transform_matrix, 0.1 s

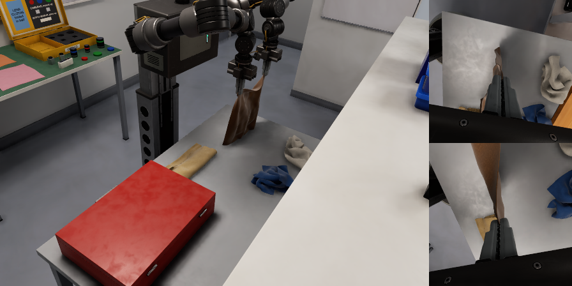R 406 -42 292, 0 0 -100, 100 5 0, 2. L 394 199 293, 0 0 -100, 100 5 0, 2. Base. Camera 1027 -1113 941, -45 66 -60, 80 60 7
right matrix: -0.051 0.999 -0.005 0.406 0.999 0.051 -0.002 -0.042 -0.001 -0.005 -1.000 0.292; gripper: 0.002
left matrix: -0.048 0.999 -0.003 0.394 0.999 0.048 -0.001 0.199 -0.001 -0.003 -1.000 0.293; gripper: 0.002
base: 0.000 0.000 0.000

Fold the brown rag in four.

right matrix: -0.050 0.999 0.000 0.417 0.999 0.050 -0.001 -0.041 -0.001 0.000 -1.000 0.276
left matrix: -0.050 0.999 -0.001 0.405 0.999 0.050 -0.001 0.199 -0.001 -0.001 -1.000 0.276; gripper: 0.001
